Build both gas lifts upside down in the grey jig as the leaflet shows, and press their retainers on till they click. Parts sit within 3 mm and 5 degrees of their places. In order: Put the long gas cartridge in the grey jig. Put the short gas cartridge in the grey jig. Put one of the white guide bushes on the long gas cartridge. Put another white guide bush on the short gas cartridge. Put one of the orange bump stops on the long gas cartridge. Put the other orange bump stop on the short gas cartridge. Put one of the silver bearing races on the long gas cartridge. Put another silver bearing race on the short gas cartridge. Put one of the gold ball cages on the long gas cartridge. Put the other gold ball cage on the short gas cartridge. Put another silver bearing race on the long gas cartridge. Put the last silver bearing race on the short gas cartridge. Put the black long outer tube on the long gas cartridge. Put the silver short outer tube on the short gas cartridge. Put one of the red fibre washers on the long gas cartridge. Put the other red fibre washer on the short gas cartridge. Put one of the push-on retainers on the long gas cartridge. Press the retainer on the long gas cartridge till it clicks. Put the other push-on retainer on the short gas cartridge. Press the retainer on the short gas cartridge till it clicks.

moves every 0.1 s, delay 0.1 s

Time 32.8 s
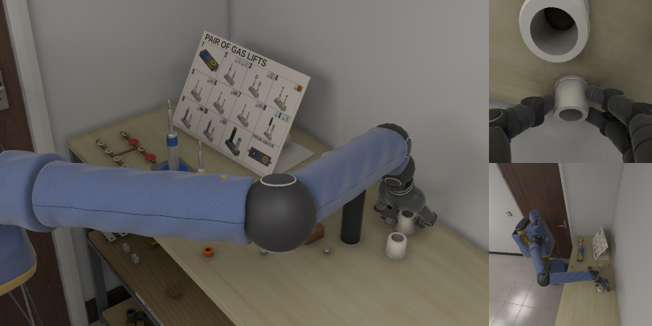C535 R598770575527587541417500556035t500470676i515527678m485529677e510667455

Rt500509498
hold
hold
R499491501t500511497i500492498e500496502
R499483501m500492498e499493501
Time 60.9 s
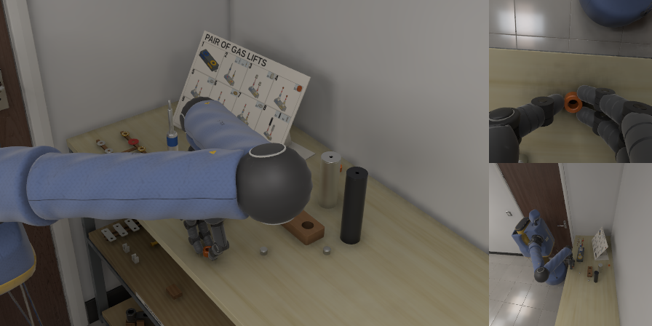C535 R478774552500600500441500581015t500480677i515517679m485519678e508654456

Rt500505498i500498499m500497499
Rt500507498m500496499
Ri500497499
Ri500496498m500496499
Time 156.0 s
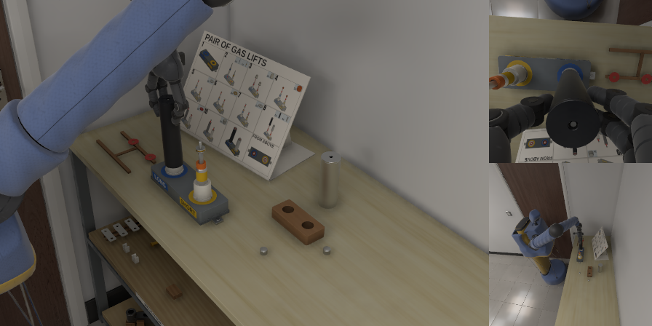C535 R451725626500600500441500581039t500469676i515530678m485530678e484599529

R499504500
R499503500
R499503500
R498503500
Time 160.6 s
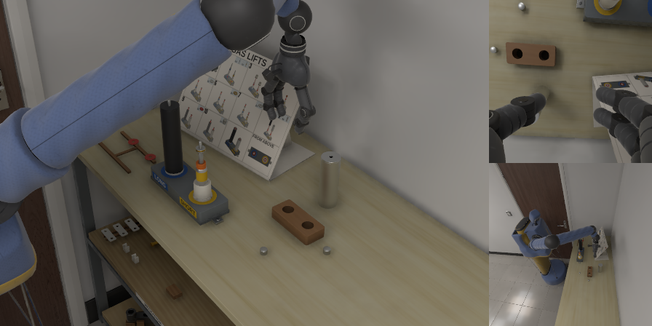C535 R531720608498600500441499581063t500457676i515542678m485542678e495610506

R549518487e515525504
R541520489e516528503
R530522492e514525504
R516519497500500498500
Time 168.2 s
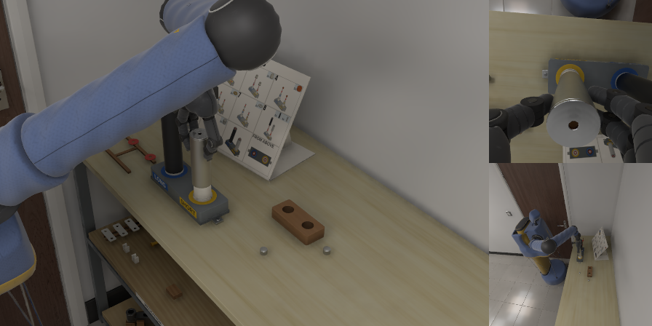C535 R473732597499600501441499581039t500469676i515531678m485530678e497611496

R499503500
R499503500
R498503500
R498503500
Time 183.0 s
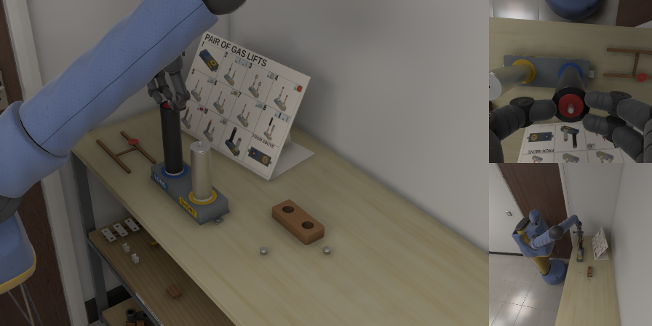C535 R452718625500600500441500581031t500472659i515525660m485526660e486600526

R494477508
R489476514
R483483522e487491520
R478495529e487496530
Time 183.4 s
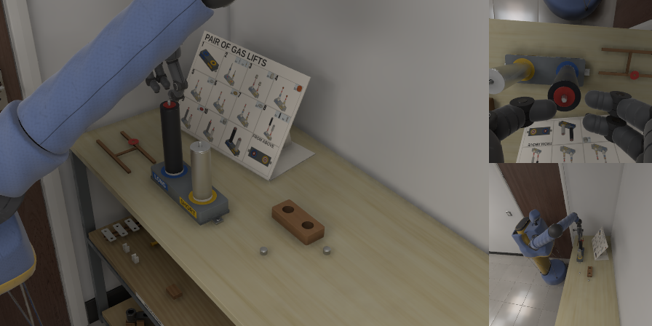C535 R449709629500600500441500581031t500472659i515525660m485526660e481596530

R474513534e491506540
R473527536e495515545
R473536535e497520547
R474538533e497523546
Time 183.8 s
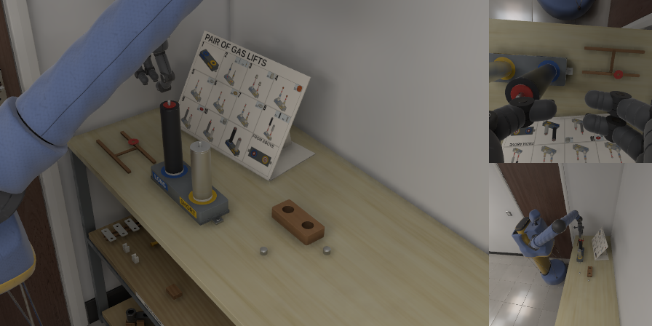C535 R439716644500600499441501581031t500473659i515525660m485526660e477600548

R474540531e496525545
R475541531e495527544
R476543530e494529543
R478544529e494531541
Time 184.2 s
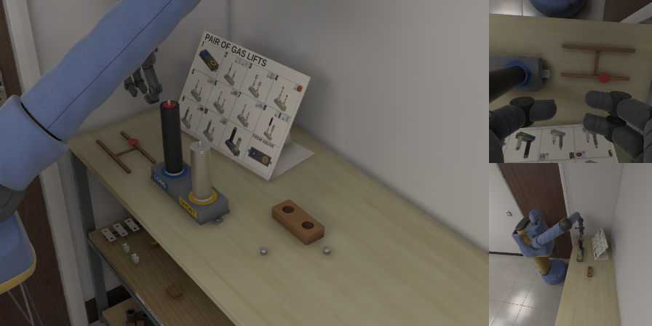C535 R429733657500600499441501581031t500473659i515525660m485526660e474610568

R479546527e494533539
R480548525e494534537
R483550521e495535534
R486548518501500500500e496535530
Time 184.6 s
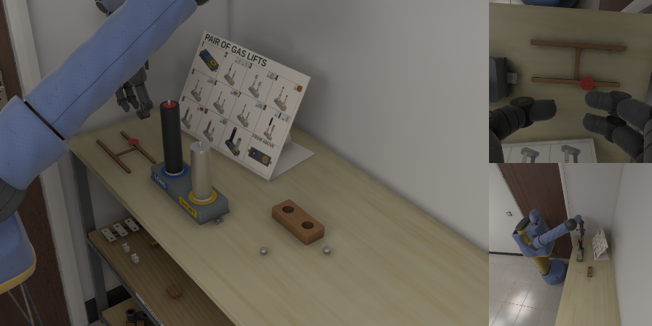C535 R421753668500600499441501581031t500473659i515525660m485526660e470623584

R490542512e498531523
R494533507e500524515
R496523503
R498516501
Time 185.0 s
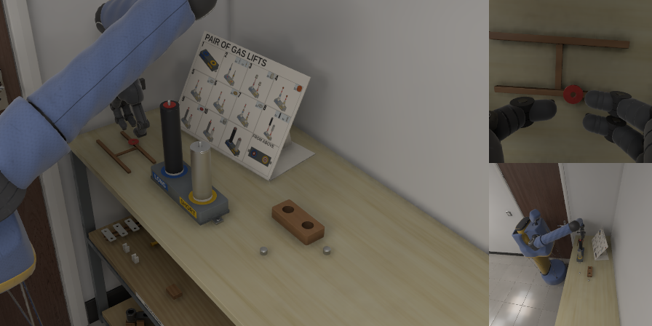C535 R417769673500600499441501581031t500473659i515525660m485526660e469633592

R499509500
hold
hold
hold
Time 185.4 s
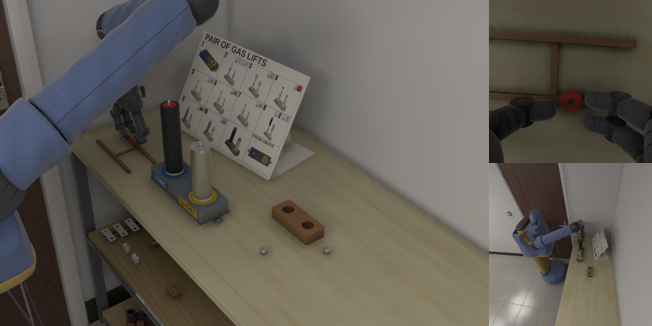C535 R417773673500600500441500581031t500473659i515525660m485526660e469635592

hold
R499505500
R499510500
R499511500
R499507500
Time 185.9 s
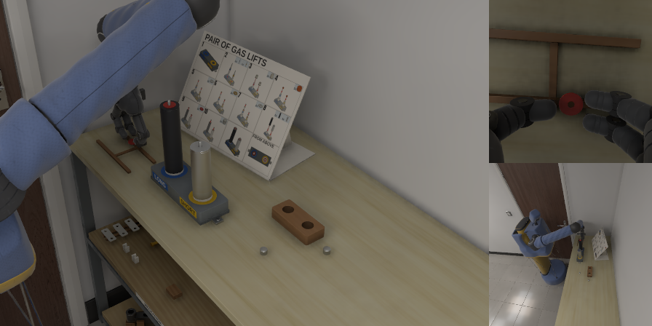C535 R417776673500600500441500581031t500473659i515525660m485526660e469638593

R499504499
hold
Rt500505501i500495500m500495500
R498500500t500505501
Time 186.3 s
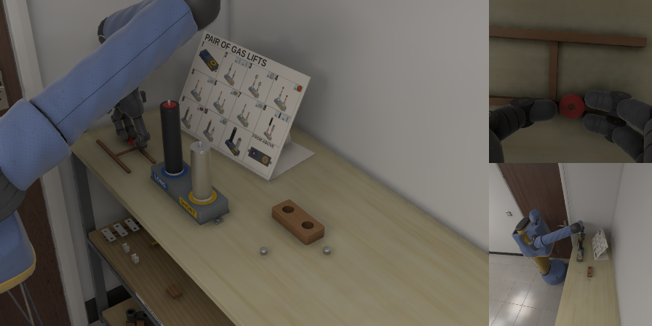C535 R418777673500600500441500581028t500474658i515525660m485525660e470638593

Ri500495500m500495500
Rt500503501i500495500m500495500
Ri500495500m500495500
Rt500503500i500495500m500495500
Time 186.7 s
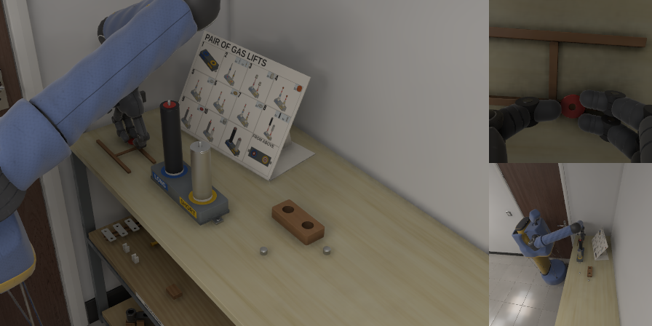C535 R418777673500600500441500581019t500478659i515519661m485519661e469638593

Rt500499499i500499499m500499499
hold
Rt500500499
hold
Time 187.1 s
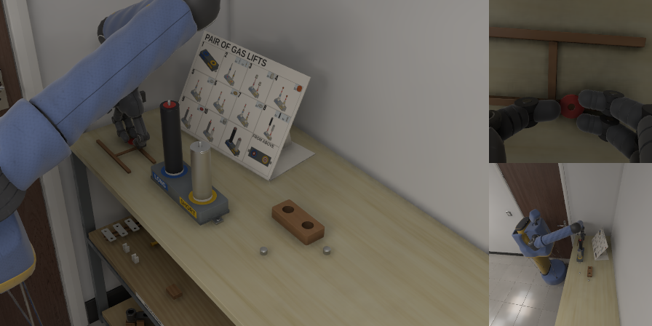C535 R417777673500600500441500581019t500477658i515518660m485519660e469638594

hold
Rt500501500
R499501500i500499499m500499499
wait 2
R499499500
R499497500
R499493500t500502500i500498500m500498500
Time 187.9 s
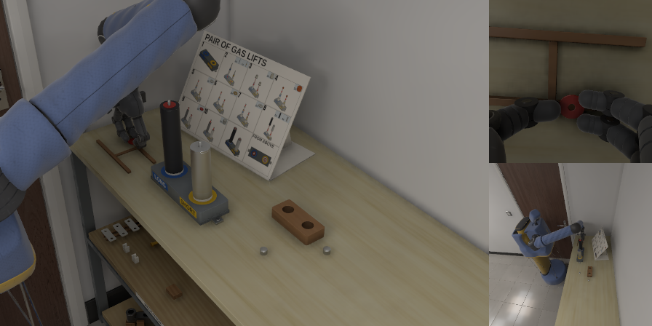C535 R418777673500600500441500581019t500477658i515518660m485519660e470638593

R498490499e499493497
R499487496t500503499i500498500m500498500
R501487493
R502484490i500497499m500497499
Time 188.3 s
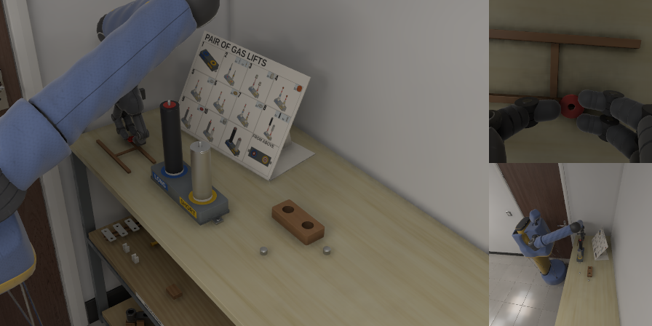C535 R418773672500600500441500581018t500477659i515518660m485518660e470635591

R502482486
R503474479
R504466471e511476472
R504459465e511470466
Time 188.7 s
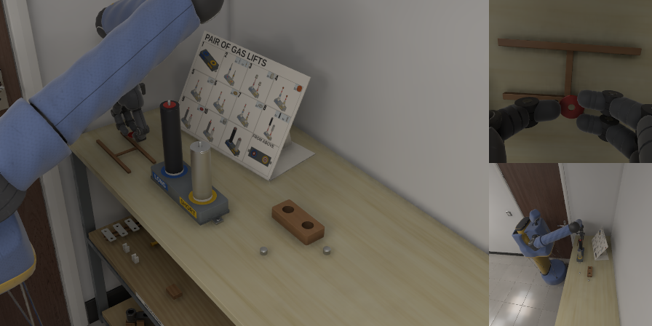C535 R419764665500600500441500581018t500477659i515517660m485518660e474627582

R503458463e512471463
R504459462e512473461
R505459461e511474459
R507459461e510475456
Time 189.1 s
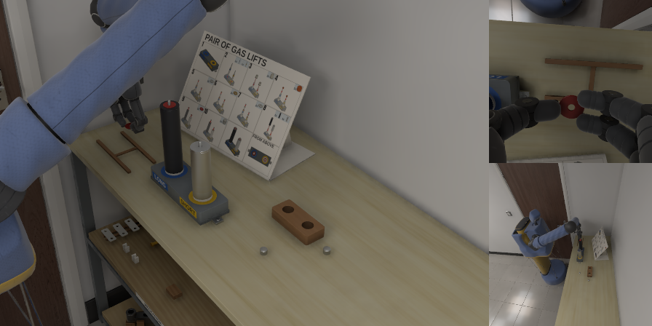C535 R421748649500600501441499581018t500477659i515517660m485518660e478614565

R510459461e510476453
R514461461e510478451
R518462463e509480450
R522463464e509482447
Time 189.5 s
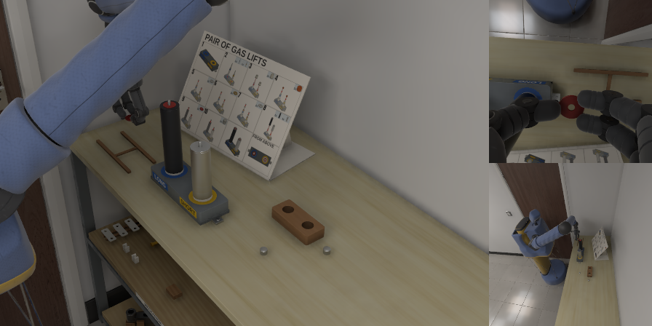C535 R426731633500600501441499581018t500477659i515517660m485518660e482604544

R527465465e508485447
R532468466e508489446
R536472468e507493447
R540476470e506496450
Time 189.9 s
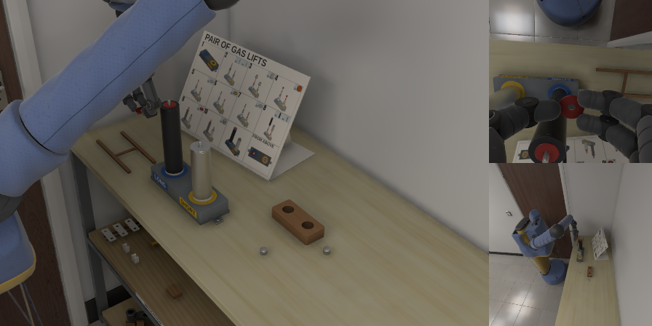C535 R438717618500600501441499581018t500477659i515517660m485518660e486599521

R543479471e506499452
R545484472e507502455
R546489473e506505459
R545495475e507507463
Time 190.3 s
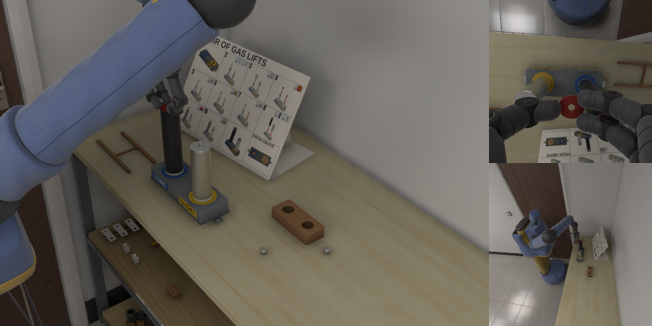C535 R457710606499600501441499581018t500477659i515517660m485518660e488600501

R540500477e506509469
R527506484
R515511491
R505509498
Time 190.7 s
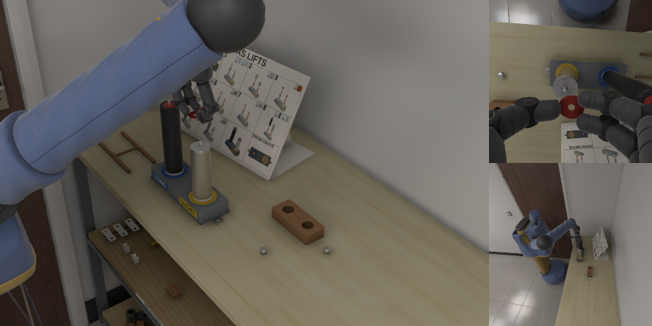C535 R471711597499600500441499581018t500477659i515517660m485518660e491603492

hold
R498499500
hold
hold
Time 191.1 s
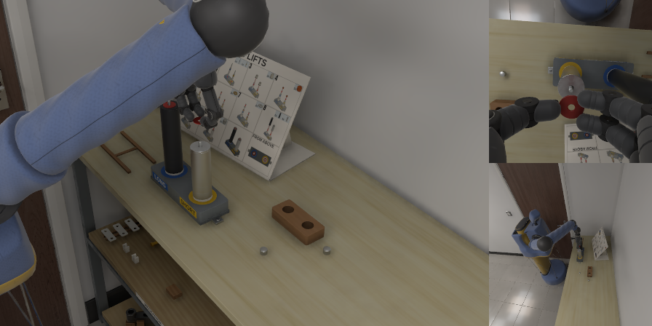C535 R472713597500600500441500581018t500477659i515517660m485518660e491604492

hold
R498505500500500498500
R498512500499500497500t500504498i500499500
R498518500
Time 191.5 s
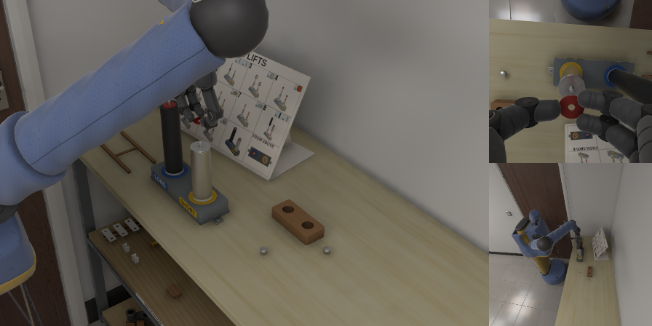C535 R472715597501600500441501581018t500477659i515517660m485518660e492604493

R498520500500500498500
R498523500500500499500e508510505
R498522500
R498516500
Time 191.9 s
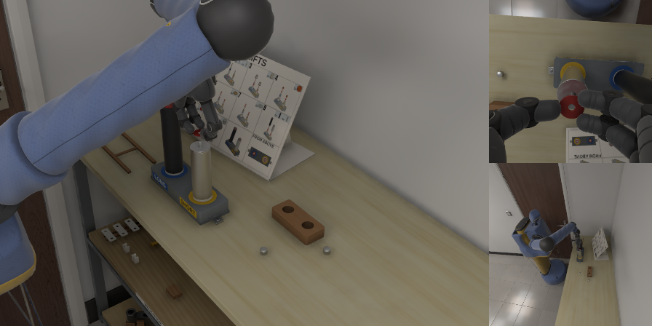C535 R472724597503600499441503581018t500478659i515517660m485518660e494608497

R498511500
R498508500
R498507500t500503499m500498500
R499504500t500501500i500499500m500499500
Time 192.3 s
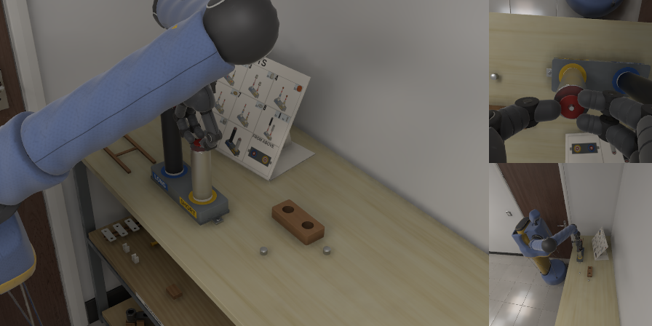C535 R472729597503600499441503581018t500478659i515517660m485518660e496610498

R499501500t500499500i500501500m500501500
Rt500497500i500502500m500502500
Rt500496500i500504500m500504500
Rt500495500i500508500m500507500
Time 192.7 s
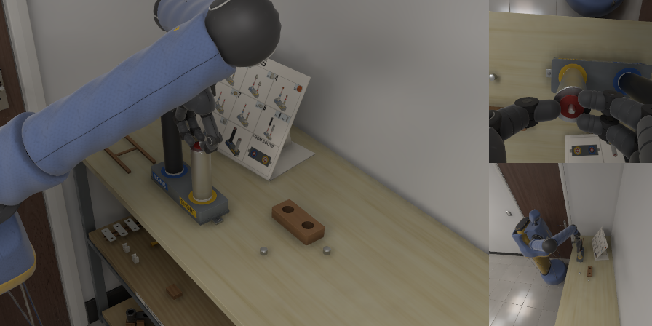C535 R472730597503600499441503581021t500476659i515519660m485520661e496611498

Rt500497500
Rt500499500
hold
hold
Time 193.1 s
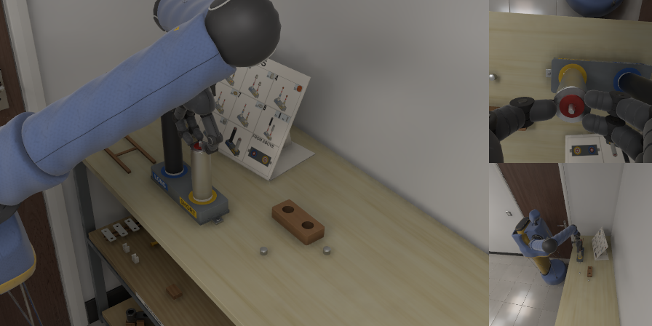C535 R472730597503600499441503581031t500473659i515526660m485526661e496611498

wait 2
R499491499t500503499i500499499m500498499
R500482498t500507498i500496498m500495498
R502478493t500502499i500499499m500498499e494492484
R506481486t500505498i500496498m500496498e495494478
